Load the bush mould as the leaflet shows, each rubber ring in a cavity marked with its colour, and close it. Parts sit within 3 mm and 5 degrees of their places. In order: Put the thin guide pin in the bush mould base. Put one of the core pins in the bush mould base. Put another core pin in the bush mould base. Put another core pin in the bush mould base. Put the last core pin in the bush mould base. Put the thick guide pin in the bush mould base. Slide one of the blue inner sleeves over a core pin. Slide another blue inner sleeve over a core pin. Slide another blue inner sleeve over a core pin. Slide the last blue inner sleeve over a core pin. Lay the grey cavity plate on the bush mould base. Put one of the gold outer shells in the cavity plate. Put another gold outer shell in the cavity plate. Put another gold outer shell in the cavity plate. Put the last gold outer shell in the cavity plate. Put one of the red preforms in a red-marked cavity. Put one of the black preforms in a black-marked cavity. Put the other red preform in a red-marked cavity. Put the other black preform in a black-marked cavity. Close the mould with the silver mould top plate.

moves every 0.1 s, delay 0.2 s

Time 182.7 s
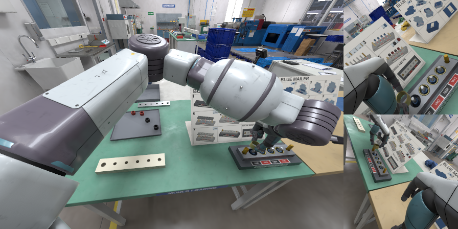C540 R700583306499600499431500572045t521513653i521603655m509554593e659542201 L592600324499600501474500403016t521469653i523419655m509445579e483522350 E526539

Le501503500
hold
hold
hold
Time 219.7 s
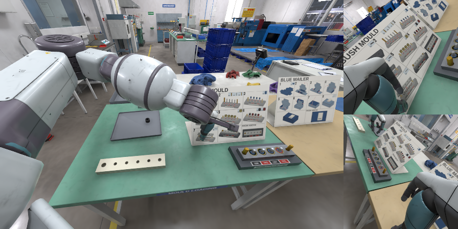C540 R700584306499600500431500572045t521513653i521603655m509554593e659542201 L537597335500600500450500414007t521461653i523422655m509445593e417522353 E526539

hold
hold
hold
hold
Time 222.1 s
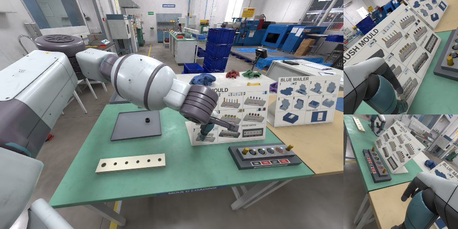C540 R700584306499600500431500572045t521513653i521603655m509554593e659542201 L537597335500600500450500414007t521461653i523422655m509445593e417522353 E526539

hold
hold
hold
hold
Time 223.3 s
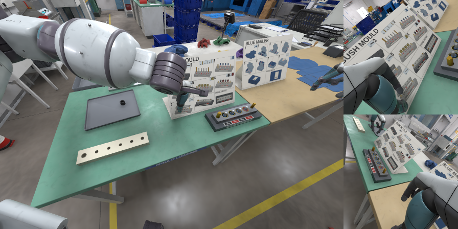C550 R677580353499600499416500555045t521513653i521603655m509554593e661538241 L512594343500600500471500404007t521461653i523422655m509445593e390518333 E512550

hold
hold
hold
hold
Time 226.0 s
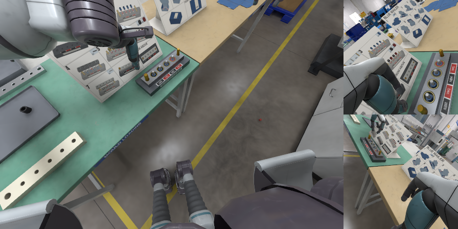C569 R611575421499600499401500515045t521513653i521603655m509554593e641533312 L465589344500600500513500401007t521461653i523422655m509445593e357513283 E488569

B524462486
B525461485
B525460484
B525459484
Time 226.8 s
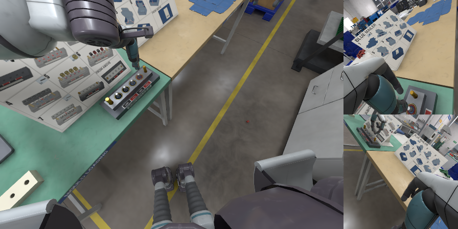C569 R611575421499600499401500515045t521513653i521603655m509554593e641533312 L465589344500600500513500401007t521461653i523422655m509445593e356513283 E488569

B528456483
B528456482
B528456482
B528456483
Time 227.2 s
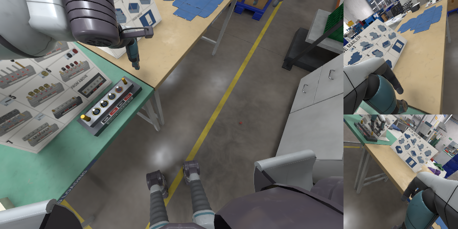C569 R611575421499600499401500515045t521513653i521603655m509554593e641533312 L465589344500600500513500401007t521461653i523422655m509445593e356513282 E488569

B528456483
B527456483
B527456483
B527457484
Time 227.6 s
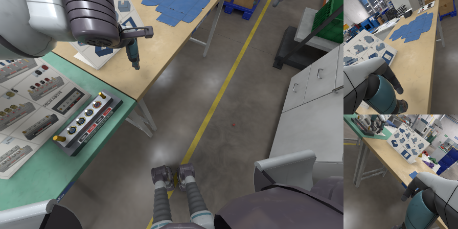C569 R611575421499600499401500515045t521513653i521603655m509554593e641533312 L465589344500600500513500401007t521461653i523422655m509445593e356513282 E488569

B527457484
B526458484
B525459484
B525461484
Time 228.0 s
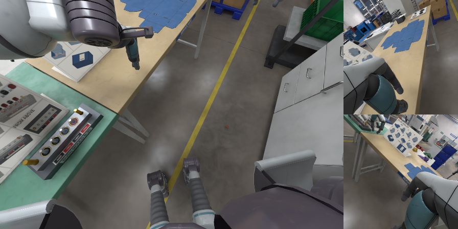C569 R611575421499600499401499515045t521513653i521603655m509554593e641533312 L465589344500600500513500401007t521461653i523422655m509445593e356513282 E488569

B524462484
B524462485
B523463486
B522465487
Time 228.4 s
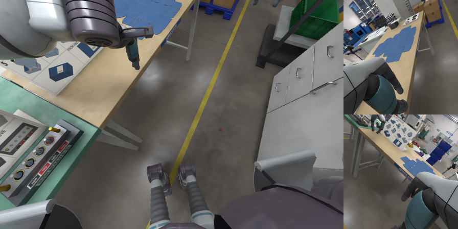C569 R611575421499600499401499515045t521513653i521603655m509554593e643533313 L465589344500600500513500401007t521461653i523422655m509445593e358513285 E488569

B521467487
B520469487
B519470488
B518472489
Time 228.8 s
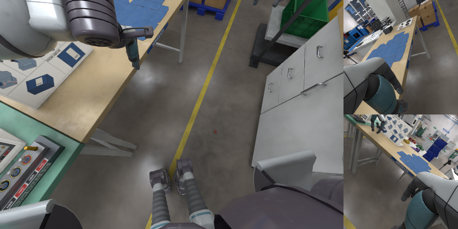C569 R611575421499600499401499515045t521513653i521603655m509554593e641533312 L465589344500600500513500401007t521461653i523422655m509445593e356513283 E488569

B517473490
B516475490
B514477491
B513480492
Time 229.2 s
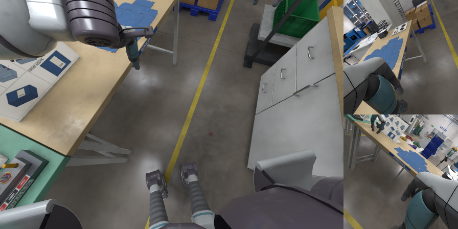C569 R611575421499600499401499515045t521513653i521603655m509554593e642533312 L465589344500600500513500401007t521461653i523422655m509445593e357513283 E488569

B512482493
B511484494
B509485495
B508488495
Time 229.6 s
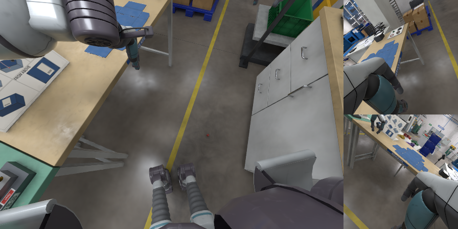C569 R611575421499600499401499515045t521513653i521603655m509554593e643533313 L465589344500600500513500401007t521461653i523422655m509445593e358513285 E488569

B506490496
B505492497
B503494498
hold
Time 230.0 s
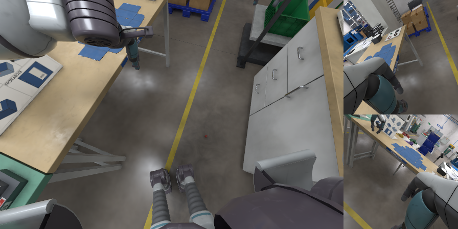C569 R611575421499600499401499515045t521513653i521603655m509554593e642533312 L465589344500600500513500401007t521461653i523422655m509445593e358513284 E488569

hold
hold
R498506494499499499500t500502500i500499500 L505493501
R498516489497497499500t500506500i500495500 L512486503
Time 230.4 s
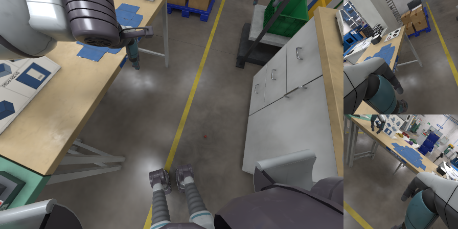C569 R611575421499600499401499515045t521513653i521603655m509554593e643533313 L465589344500600500513500401007t521461653i523422655m509445593e358513285 E488569

R499527482495495499500i500492500 L520477505
R499533477494494498500t500505500i500495500 L525470506e519481517
R497539472493493497500t500504500i500495500 L530464507e525474520
R495543468492492497500i501496500 L533459507e529471521
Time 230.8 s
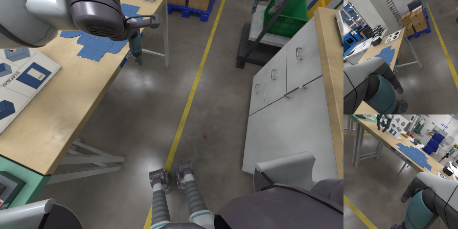C569 R610582416501600494401502510037t522518653i521597655m509554593e644535311 L470582346500600500513500401007t521461653i523422655m509445593e361511288 E488569

R495547466491491497500t500503500 L534458508e530472520
R495547466491491497500i500497500 L535456509e529472518
R495547466491491497500t500506499i500493499m500500497 L535457509e531473517
R494547466491491497500t500501500i499500500m500501500 L535457508e532472515
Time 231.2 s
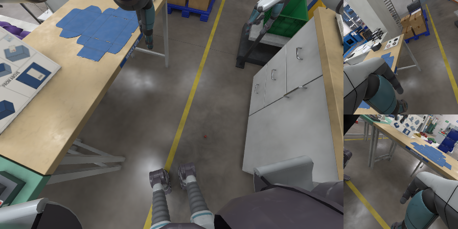C569 R609600402507598484400507498031t521522653i522593655m509554593e647540307 L483566349500600500513500401007t521461653i523422655m509445593e372500296 E488569

R495547466491491497500i500502500 L534458508
R495547466492492497500m500500502 L534457508
R494547466492492497500i500501500m500500501e500512497 L534458508
R494547466491491497500e497511501 L535457509
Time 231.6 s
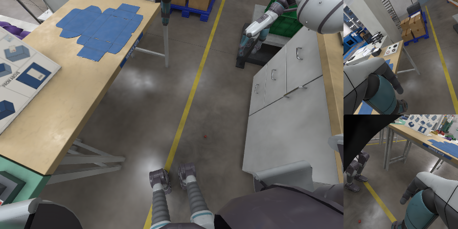C569 R607619388514595474402510485030t521524653i522592655m509555592e648545305 L497549352499600500513500401007t521461653i523422655m509445593e385489302 E488569

R494547466491491497500 L535457509
R495548466491491497500 L534457509e534476506
R495547466492492497500 L534457508e535475504
R494546466492492497500 L534458508e535476503
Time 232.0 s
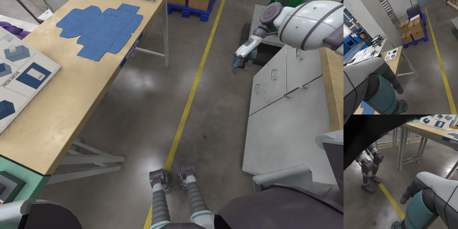C569 R605638374522591465405512472030t521523653i522593655m509554593e648550305 L511531355499600500513500401007t521461653i523422655m509445593e399480306 E488569

R494547465492491497500 L531462507e533481503
R494548465491491497500 L527467506e529483501
R495548466491491497500 L520475505
R494547466492492497500 L514482504
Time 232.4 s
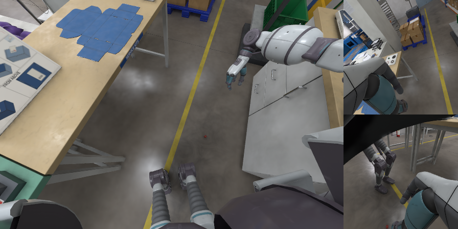C569 R603655361529586459409512461030t521523653i522593655m509554593e645558306 L523517358499600500513500401007t521461653i523422655m509445593e413470308 E488569

R494547465492491497500 L507491502
R494547465492491497500e483524507
R494547466492491496500e480525508
R494547466492491496500e479527506
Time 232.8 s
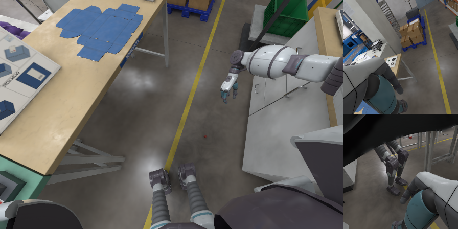C569 R601676345539579452416509447030t521523653i522593655m509554593e640568308 L529509360499600500513500401007t521461653i523422655m509445593e420467308 E488569

R493548464492491497500e477531504
R495548464492491497500e475532503
R494548465492492497500e473534502
R494547465492492497500e471535501 L500500500
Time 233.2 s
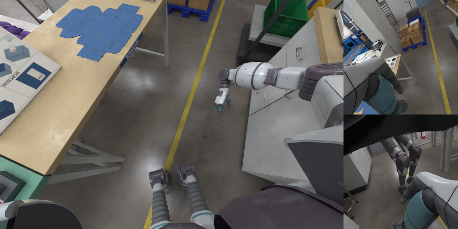C569 R599695330548571449423506436030t521523653i522593655m509554593e631579310 L529509359499600500513500401007t521461653i523422655m509445593e420467308 E488569

R494543468493492497500e471533499
R495537472494492497500e473529498
R497528479496494498500e478523498
R498520485497496499500
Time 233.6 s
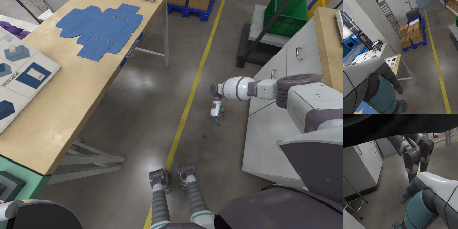C569 R597712317557563447431501428030t521523653i522593655m509554593e619593311 L529509359499600500513500401007t521461653i523422655m509445593e420466308 E488569

R499509493
R499504496
hold
R500500501500500500500
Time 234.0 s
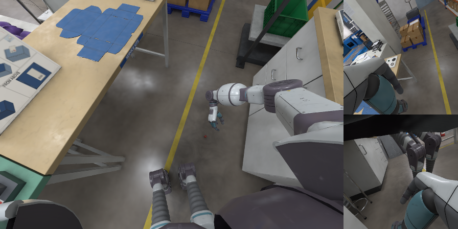C569 R596719311561560447435499424030t521523653i522593655m509554593e612600310 L529509360499600500513500401007t521461653i523422655m509445593e420467308 E488569

hold
hold
R500501500 L500501500
R500503499e502506496 L500504501e500510505
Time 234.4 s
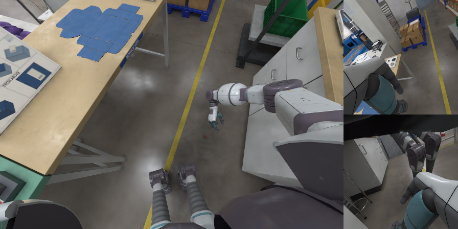C569 R596719312561560447435499424030t521523653i522593655m509554593e612600310 L529509360499600500513500401007t521461653i523422655m509445593e420467308 E488569

R500507498e504513492 L500508501e500520509
R501511498e506519490 L500513501499500500500e500528512
R501515499e505522492 L500516501e500530511
R500518499e504525493 L500518501e501532511
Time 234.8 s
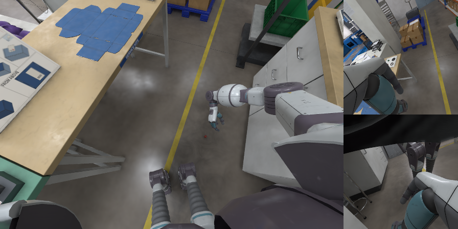C569 R597720311561560447435499424030t521523653i522593655m509554593e613601308 L529509359500600500513500401007t521461653i523422655m509445593e420469309 E488569

R500521499e502528493 L500521500e501535512
R500524500e499529493 L500524500e501536512
R500524500e498528495 L500525500e500534511
R500522499499500500500e499526496 L500522501e501530509
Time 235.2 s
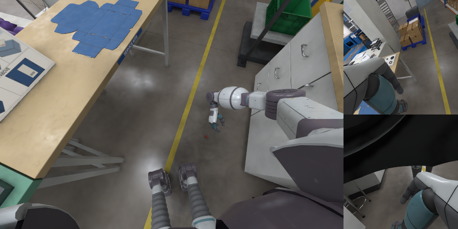C569 R597720309561560447435499424030t521523653i522593655m509554593e615603303 L530510358500600500513500401007t521461653i523422655m509445593e421474312 E488569

R500521500e501525497 L500521500e501530508
R500522500e502526496 L500522500e501531508
R500522500e503525496 L500523500e501531508
R500523500e501526497 L500524501e501531509
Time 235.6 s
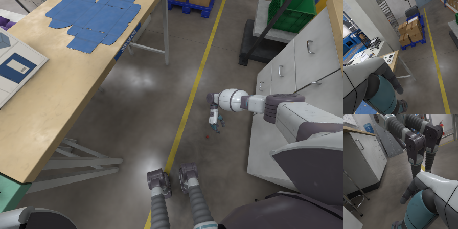C569 R597721306560559446434498424030t521523653i522593655m509554593e615606299 L530510356500600500513500401007t521461653i523422655m509445593e421479314 E488569

R500522500e501524498 L500522500e501530508
R500523500e501524497 L500522500e501530508
R500521501e503523498 L500521500e502528507
R500523500e502525498 L500523500e502530508
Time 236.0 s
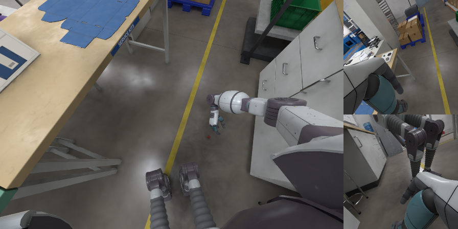C569 R598721304560559447435498424030t521523653i522593655m509554593e615607295 L530511354500600500513500401007t521461653i523422655m509445593e422482316 E488569

R501523500e502525498 L500524500e502530508
R500523499e502525498 L501524500e502530508
R499522499e503524498 L500522500e502529508
R500523500e502525498 L500522500e502530508
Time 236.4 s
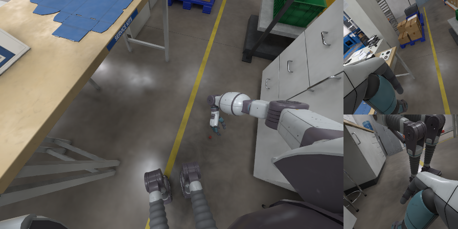C569 R598721302560559447435499424030t521523653i522593655m509554593e617608292 L531511351500600500513500401007t521461653i523422655m509445593e423485316 E488569

R500523500e502525498 L500523501e501530508
R500523500e503525499 L500523501499500500500e502529508
R500522500e505524499 L500522501e502529508
R501523500e504526499 L500523500e502531509
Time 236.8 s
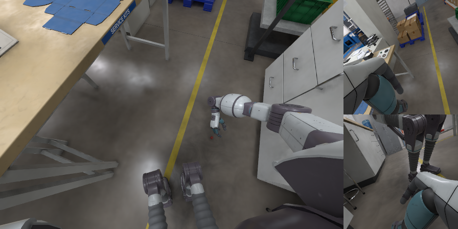C569 R599720300560559447435498424030t521523653i522593655m509554593e618609289 L532510349500600500513500401007t521461653i523422655m509445593e425488318 E488569

R500522500e504525499 L500523500e503530509
R500522500e504525499 L500522500e503529509
R500521501e505524499 L500521500e503528509
R500523500e504525499 L500523500e503530510
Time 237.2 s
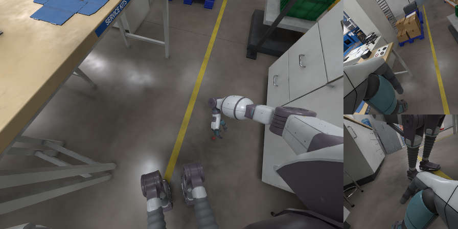C569 R599719296560559447435499424030t521523653i522593655m509554593e620608285 L532509346500600499513499401007t521461653i523422655m509445593e426489317 E488569

R500522500e504525499 L500522500e503529509
R500522500e504525499 L500522501e502526508
R500521500e505524500 L500520500e500521506
R500521500e505525500 L500521500e500519506
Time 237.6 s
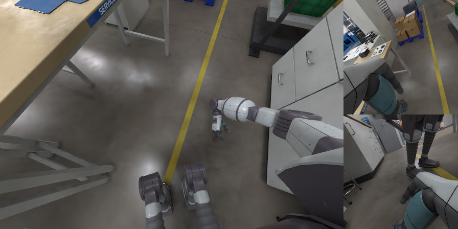C569 R600717293560559447435498424030t521523653i522593655m509554593e622607281 L533507342500600499513499401007t521461653i523422655m509445593e428490318 E488569

R500521501e505525500 L500521500e500518505
R500523501e504526499 L500523500e499519505
R500522501e504525499 L500522499e499518505
R500521500e504524499 L500521499e499518505
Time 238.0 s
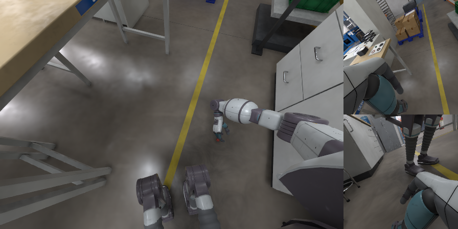C569 R601715289560559447435499424030t521523653i522593655m509554593e625606277 L534505339500600499513499401007t521461653i523422655m509445593e429488317 E488569

R500520501e504523499 L500520499e500518505
R500522500e503524499 L501521499e500518505
R500522501e503525499 L501521500500500500500e500518505
R500522501e503525498 L500521500501500500500e500518505
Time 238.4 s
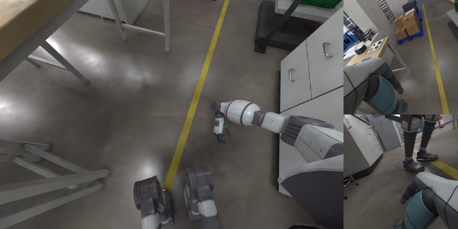C569 R602713286560559447435499424030t521523653i522593655m509554593e627606274 L534503335500600499513499401007t521461653i523422655m509445593e429485315 E488569

R500520501501500499500e503524497 L500520499e500518505
R500517500e503521497 L500517499e500515504
R500514500e502517497 L501513499e500512503
R500511500e500514497 L500510499e500509502
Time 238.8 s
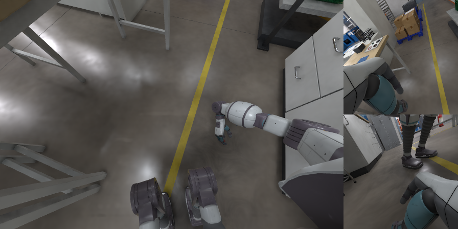C569 R602712283561559447435500424030t521523653i522593655m509554593e629606270 L535502332500600500513500401007t521461653i523422655m509445593e430482314 E488569

R500508500e498510497 L500508499
Re498506497
hold
R500501500
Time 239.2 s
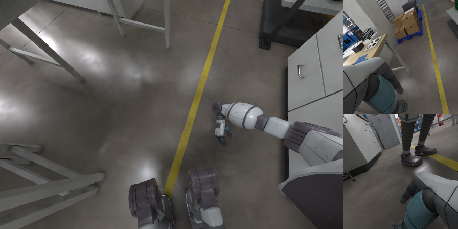C569 R602712282561559447435500424030t521523653i522593655m509554593e630608268 L535501331500600500513500401007t521461653i523422655m509445593e430482314 E488569

hold
L500501500
hold
R499504500500500501500
R499511501501500502500
R498519502502500502500
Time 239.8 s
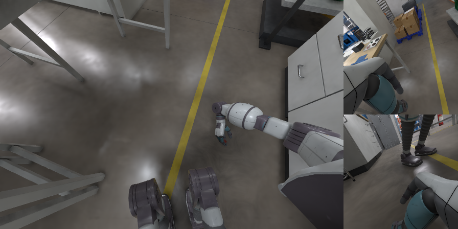C569 R602712283561559447435500424030t521523653i522593655m509554593e629608267 L535501330500600500513500401007t521461653i523422655m509445593e430482314 E488569

R498522502502500503500
R498521502502499503500
R499516501
R498512501501500501500
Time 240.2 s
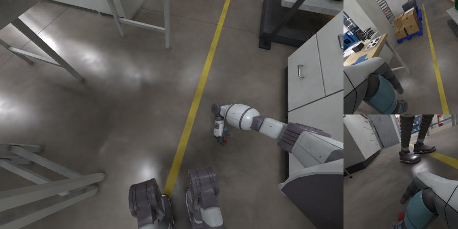C569 R602719283559562448434499425030t521523653i522593655m509554593e626611268 L535501330500600500513500401007t521461653i523422655m509445593e430482314 E488569

R499506500501500501500
hold
hold
hold
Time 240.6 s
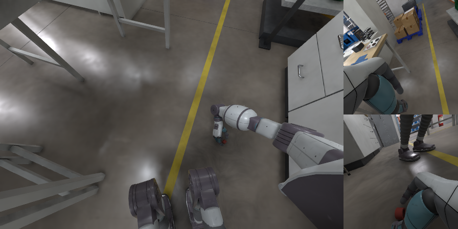C569 R601724284558564449435499424030t521523653i522593655m509554593e622613268 L535501330500600500513500401007t521461653i523422655m509445593e430482314 E488569

R499504500500501500500t500503500i500497500
R497507500t500507500i501494500
R497508500t500510500i501491500
R498506500t500511500i501489500
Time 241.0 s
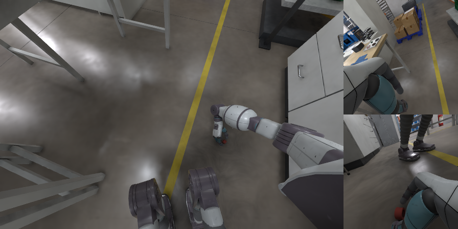C569 R601724284557564449434499425028t521524653i522592655m509554593e623613268 L535501330500600500513500401007t521461653i523422655m509445593e430482314 E488569

Rt500503500i500496500
Rt500503499i500496499m500500499
Rt500507498i501493498m500500496
Rt500508498i501492498
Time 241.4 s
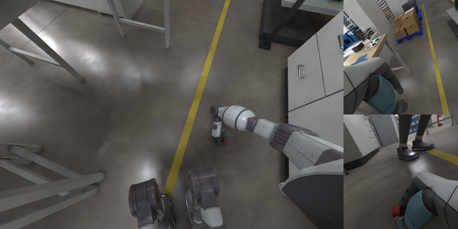C569 R600726284557564449434499425014t522534653i523582655m509554593e620615269 L535501330500600500513500401007t521461653i523422655m509445593e430482314 E488569

Rt500504500i500496500m500500496
Rm500500496
Rm500500496
Rt501505499i501495499m500500496
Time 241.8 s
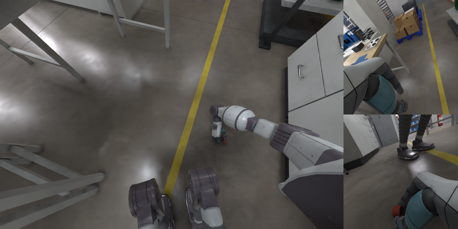C569 R600726284557564449434499425011t521536653i523580654m509555588e620615269 L535501330500600500513500401007t521461653i523422655m509445593e430482314 E488569

R500498500
R500495500m500500497
R500493500
R500491501500501500500
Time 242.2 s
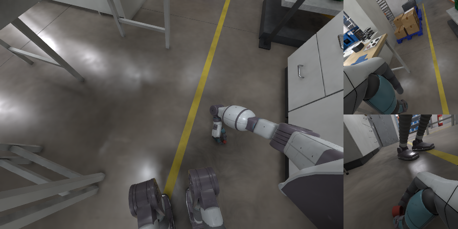C569 R600726284557564449434499425011t521536653i523580655m509555584e620615268 L535501330500600500513500401007t521461653i523422655m509445593e430482314 E488569

R499487504501503500500
R498482509502506500500
R497477514504509500500
R495473519505511501500t501505499i500494499
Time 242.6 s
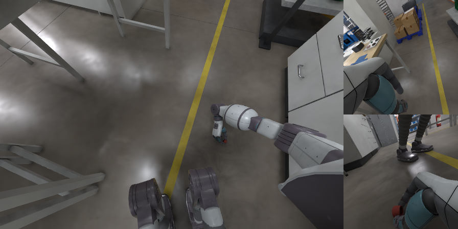C569 R600721284556565448433500426010t521536653i524580655m509555582e623613268 L535501330500600500513500401007t521461653i523422655m509445593e430482314 E488569

R493469523506513501500i500495499m500501499
R493466526507515501500t501506499i501494499
R493463528507517501500t501507498i501493498m500501498e524478498
R492461530507517502500t501508498i501492498m500500498
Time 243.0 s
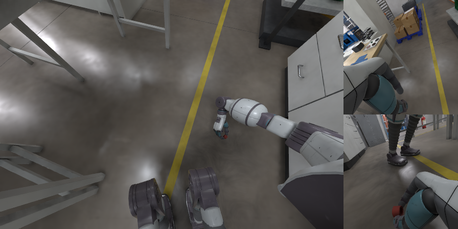C569 R597710292547569445422505438011t521536653i523579655m509555582e631607267 L535501330500600500513500401007t521461653i523422655m509445593e430482314 E488569

R491460532508517502500t501509498i501491498m500500498
R491460532508517501500t501510497i501490497
R492460532508517501500t502511497
R491460531507517502500i502489497
